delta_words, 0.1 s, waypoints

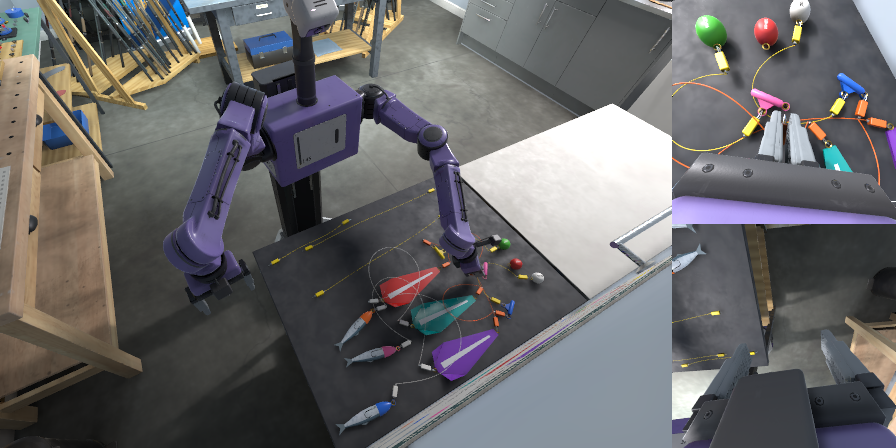R -238 660 285, 0 100 0, -83 0 -55, 94. L 461 894 469, 59 81 -3, -6 0 -100, 11. Base. Camera 934, 0 81 59, 100 -1 0

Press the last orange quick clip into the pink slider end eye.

R right 0 L down 2 tipaway 0 close 11 B500500500
